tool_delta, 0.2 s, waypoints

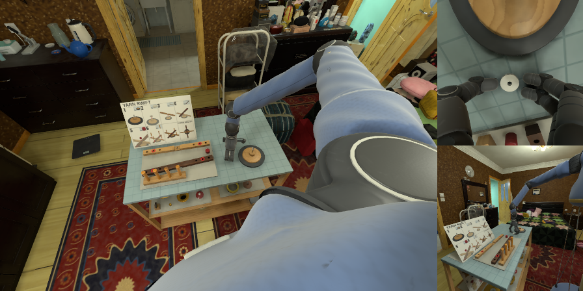R 73 937 642, 1 100 -1, -16 -1 -99, 42, tips 0 -33 159, 15 32 160, -15 32 160. Base. Head -34 52. Camera 940, 0 80 60, 100 0 0

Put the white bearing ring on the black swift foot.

R500500500500500500490t500506500i500495500m500495500 B500500500
